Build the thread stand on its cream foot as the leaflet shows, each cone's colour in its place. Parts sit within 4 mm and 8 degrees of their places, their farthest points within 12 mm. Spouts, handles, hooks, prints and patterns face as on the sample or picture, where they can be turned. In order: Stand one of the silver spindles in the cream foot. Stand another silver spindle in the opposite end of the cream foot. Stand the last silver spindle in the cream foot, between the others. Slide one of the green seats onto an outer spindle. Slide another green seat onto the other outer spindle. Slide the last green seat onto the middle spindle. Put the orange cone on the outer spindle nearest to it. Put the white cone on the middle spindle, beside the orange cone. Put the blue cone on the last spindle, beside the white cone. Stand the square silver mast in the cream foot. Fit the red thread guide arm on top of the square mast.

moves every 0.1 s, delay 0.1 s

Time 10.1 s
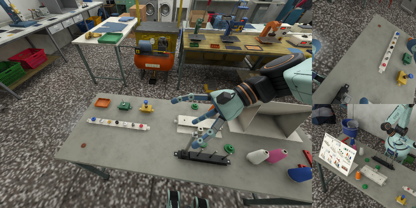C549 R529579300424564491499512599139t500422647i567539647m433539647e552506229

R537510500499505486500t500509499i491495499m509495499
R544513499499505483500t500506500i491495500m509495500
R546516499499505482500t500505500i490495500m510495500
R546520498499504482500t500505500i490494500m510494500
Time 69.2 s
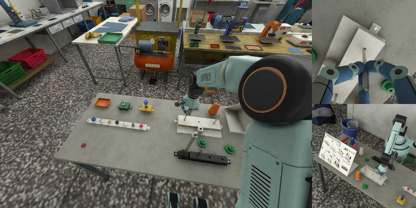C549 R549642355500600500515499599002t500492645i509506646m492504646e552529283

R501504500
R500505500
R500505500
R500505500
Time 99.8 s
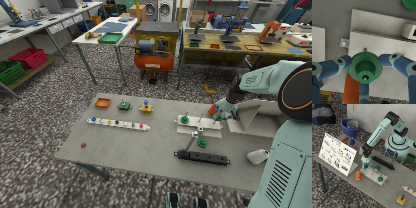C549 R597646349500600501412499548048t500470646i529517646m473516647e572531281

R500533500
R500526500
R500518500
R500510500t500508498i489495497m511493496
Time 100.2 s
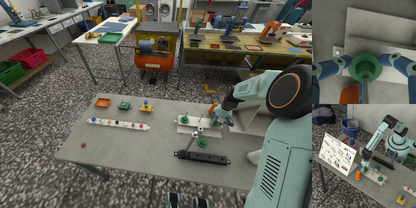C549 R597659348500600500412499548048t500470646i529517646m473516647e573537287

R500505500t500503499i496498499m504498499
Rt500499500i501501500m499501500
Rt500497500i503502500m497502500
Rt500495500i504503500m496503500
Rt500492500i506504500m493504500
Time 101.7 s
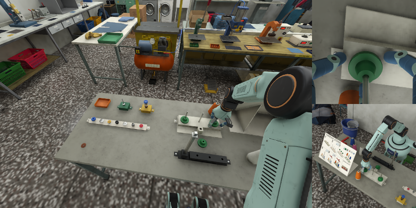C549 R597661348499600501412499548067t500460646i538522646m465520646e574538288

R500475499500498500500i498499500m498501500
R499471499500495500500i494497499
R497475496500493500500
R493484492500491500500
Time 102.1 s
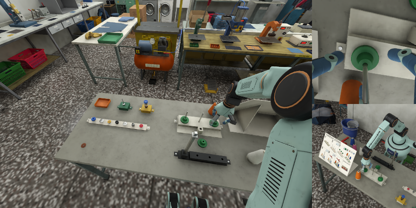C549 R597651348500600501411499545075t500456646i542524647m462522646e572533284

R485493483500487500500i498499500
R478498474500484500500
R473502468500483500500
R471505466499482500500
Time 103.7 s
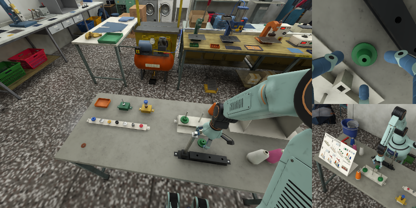C549 R571656318500600501402500480072t500456646i538522646m462522646e561520270

R500519500t500501500i498499500m501499500
R500522500t500506499i493496499m507496499
R500520500t500502501i500500501m500500501
R500515500t500504500i495497500m505497500
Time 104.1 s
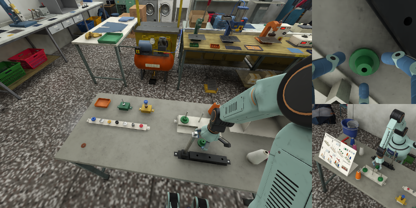C549 R571665318500600500402500480060t500461646i532519646m468519646e562525277

R500507500500500500500t500500501i501501501m499501501
hold
hold
Rt500505500i496498500m504497500
Rm505497500
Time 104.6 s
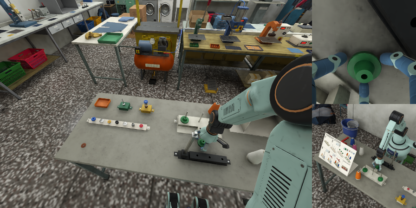C549 R571667318500600500402500480060t500461647i532519647m467519647e563526278

Rt500506500
Rt500506500i496498500m505497500
Rt500501500i496498500m501500500
Rt500503499i496498499m504497499
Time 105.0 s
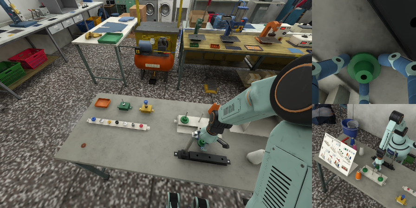C549 R571667318500600500402500480051t500467647i529517647m471517647e563526278

Rt500507497i491495497m510494496
Rt500512496i487492495m515491494
Ri486492495m515491494
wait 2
R500493500
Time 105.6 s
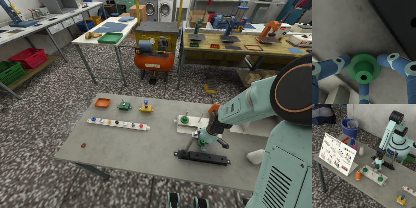C549 R571667318500600500402500481048t500468646i528516646m472516646e563526278

R500484500500502500500
R499473499500506500500
R499464499500509500500
R500456501500512500500
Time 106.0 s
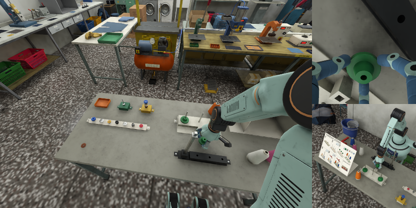C549 R571658318500600500401500486048t500468646i528516646m472516646e562522273

R501453505499515500500
R501458514499516500500
R501466525500516500500
R501476536500517501500
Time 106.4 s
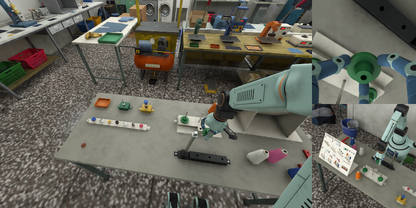C549 R571639322500600500400500509048t500468646i528516646m472516646e559515261

R501482545500517501500
R502490548500516500500
R502494549500515500500
R501497545500513500500
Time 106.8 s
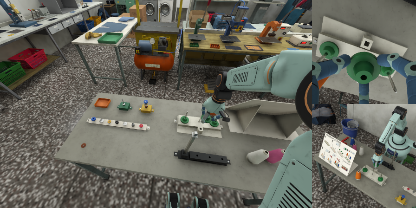C549 R572633342500600500406500533048t500468646i528516646m472516646e560519268

R501498539501511500500
R501499529501508500500
R501499519501505500500
R501499509
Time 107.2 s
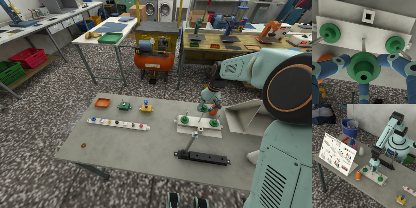C549 R572632357500600499412500547048t500468646i528516646m472516646e561527280

R500499502501501500500
R500500500i486494495
hold
R500501499
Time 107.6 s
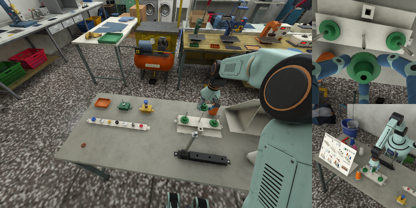C549 R572632358500600500412500548048t500468646i527516646m472516646e561528281

R500502493
R500504487499500501500
R500506485
R500508487499500500500
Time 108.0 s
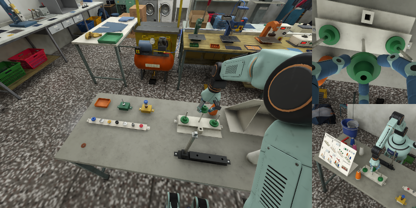C549 R572633355499600500413499548048t500468646i527516646m472516646e561527280

R500509492
R500510497499500500500
R500511500
R500513501
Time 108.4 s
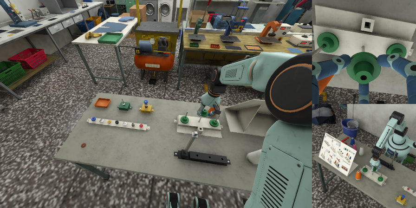C549 R572637352499600499413500548048t500468646i527516646m472516646e561527279

R501518499
R501525499
R501532499
R500536500
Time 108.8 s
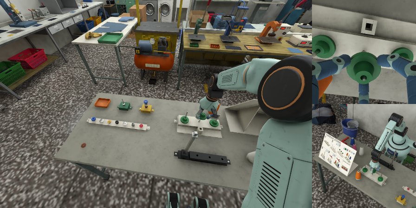C549 R573648351499600498412500548048t500468646i527516646m472516646e562531284

R500531500
R500524500
R500516500
R500511500t500508498i490495497m511494497
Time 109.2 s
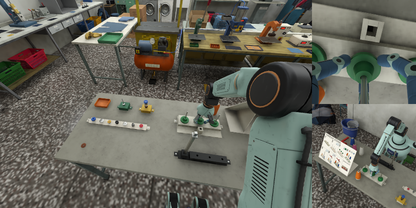C549 R573659351499600498412500548048t500468646i527516646m472516646e563536288

Rt500503499i497498499m504498499
R500501500t500499500i501501500m499500500
Rt500497500i503502500m497502500
Rt500495500i504503500m495503500
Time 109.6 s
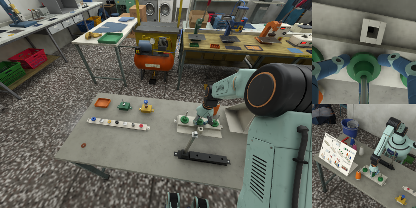C549 R573661351499600499413500548051t500466646i529517646m471516646e563537290

Rt500494500i505503500m494503500
Rt500496500m494504500
Ri502501500m495503501
Rm496503501
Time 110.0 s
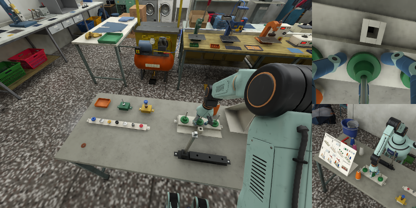C549 R573661351499600499413500548061t500461647i533520646m467519646e563537290

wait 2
R500493500
R500485500
R500481500m501500500
R500480500m502499500
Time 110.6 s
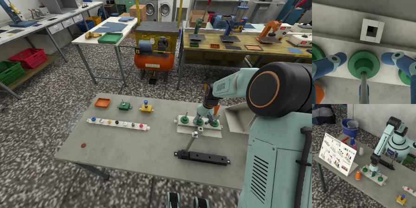C549 R573657351499600499413500548064t500461647i534520646m464521647e563535288

R500483500500502500500
R500487500500505500500
R500485500500510500500m501499500
R500480500500514500500
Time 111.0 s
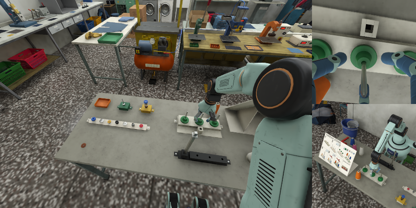C549 R573650351499600499414500552063t500461647i534520646m465520647e562532285

R500476499500516500500
R501474500500518501500
R502476501500518501500
R504477503499518500500
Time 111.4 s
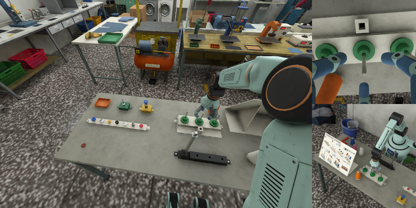C549 R573640351499600499429500570062t500461647i534520646m466520647e562528280

R507480505499518500500
R510482507500518500500
R512484509500518500500
R514486511500518500500
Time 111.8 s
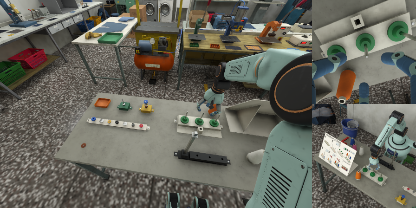C549 R576631353499600499451500587062t500461647i534520646m466520647e562526278

R517489513500518500500
R519491513500518500500
R520492514500518499500
R520492515500518499500
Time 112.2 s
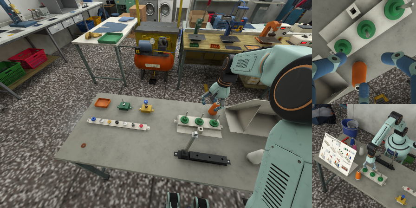C549 R583626358498600499477500597062t500461647i534520646m466520647e565528280

R521493516500518500500
R520493516501517500500
R520493515501518499500
R520493514500518499500
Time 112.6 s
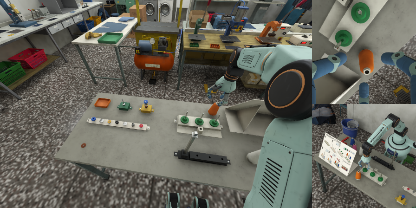C549 R592622365499600500504500600062t500461647i534520646m466520647e569533285

R518495514500518500500
R517498513500518500500
R515502511500517500500
R511505509501515500500
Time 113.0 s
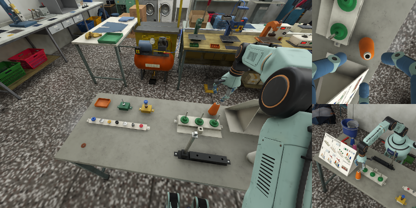C549 R601620372499600500534501594062t500461647i534520646m466520647e574542291

R506506505501511499500
R502506502500507499500
R500504500500504500500
hold
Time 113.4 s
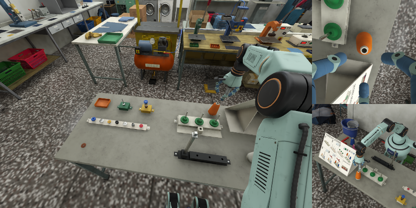C549 R603623374500600500547500588062t500461647i534520646m466520647e575544293

hold
hold
R500508500t500502500i498498500m503498499
R500517500t500506499i493496499m508495498
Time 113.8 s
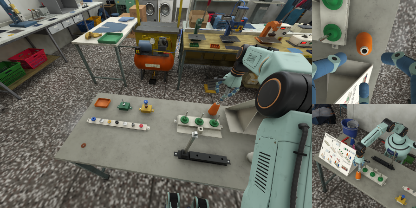C549 R603623374500600500549500587062t500461647i534520646m466520647e575544292

R500526501t500502500i498499500m503498499
R500531500t500506498i493496498m508496498
R501532500t500499501i501501501m498501501
R501532500
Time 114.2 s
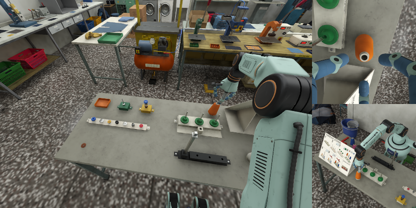C549 R603633374500600500549500587052t500465646i530517646m471517646e575546294

R500529501t500498501i503502501
R500527500
R500523500
R500517500
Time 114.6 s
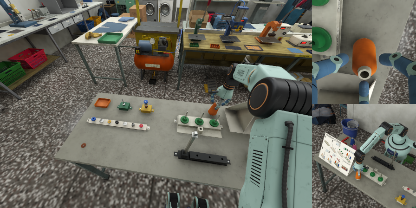C549 R604646374500600500549500587055t500464647i531518647m470517647e576551297

R500510500
hold
hold
Rt500505500i496497500m504498500
hold
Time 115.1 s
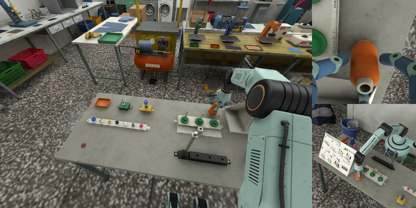C549 R604651374500600500549500587055t500464647i531518646m469518647e577553298

Rt500505500m504498500
Rt500505500i496498500m504498500
Rt500505500i496498500m504498500
Rt500505500i496498500m504498500
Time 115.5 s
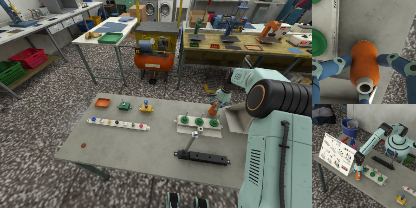C549 R604651374500600500549500587045t500470646i527515647m473515647e577553298

Rt500499500i501500500m504497500
Rt500504498i495497498m505497498
Rt500508497i490494496m509495496
Rt500510497i488493496m510495496
Rt500510497i487493496m511494496
Rt500510497i486492495m512493495
Rt500510496i486492494m513492494
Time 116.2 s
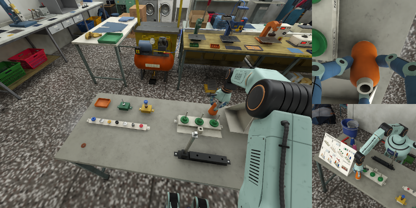C549 R604651374500600500549500587039t500473646i525514646m476514646e577553298

hold
hold
R500493500
R500484500
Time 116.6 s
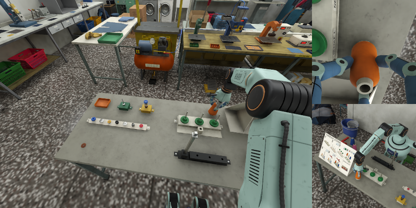C549 R604651373500600500549500587039t500473646i525514646m476513646e577553298

R500473500
R499465499
R498458495
R497455490
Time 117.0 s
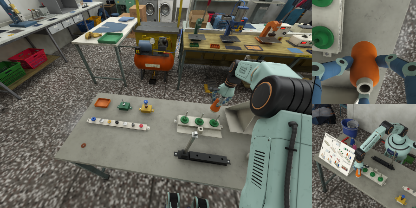C549 R603636373500600501549500587039t500473646i525514646m476513646e575546294

R495458480
R492464470
R490470463
R489478461m513494495
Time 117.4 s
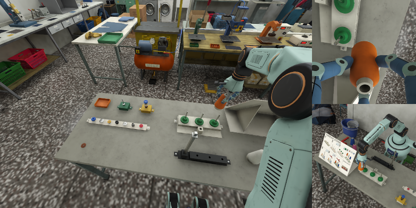C549 R601621364500600501549499587039t500473646i525514646m476513646e573535286

R490484463
R492490470
R495498481
R497504490
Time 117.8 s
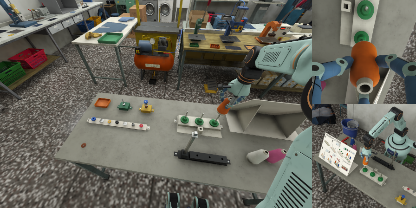C549 R597615349500600501549499587039t500473646i525514646m476514646e568523272

R499504496
hold
hold
hold
R501506501
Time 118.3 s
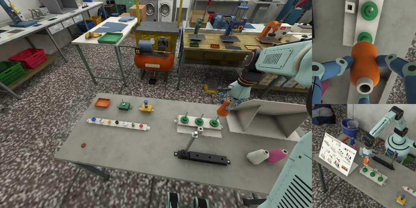C549 R596616347500600500549500587039t500473646i525514646m476514646e567521270

R502514501501499500500
R501521501
R501526500
R500531500
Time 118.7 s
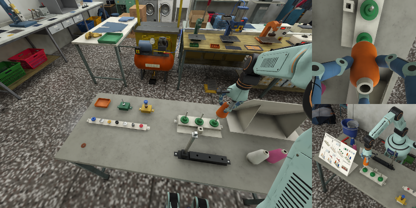C549 R597621348500600501548499588039t500473646i525514646m476514646e568523272

R501533500
R500526500
R500519500
R500513500
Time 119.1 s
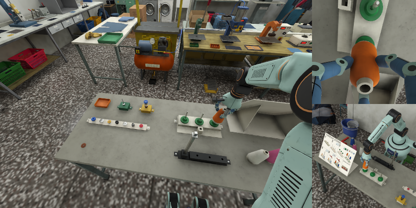C549 R597635347500600501548499588039t500473646i525514646m476514646e570526277

R500512500
R500511500
R500509500t500508497i490494496m510495496
R500505500t500503499i496498499m504498499
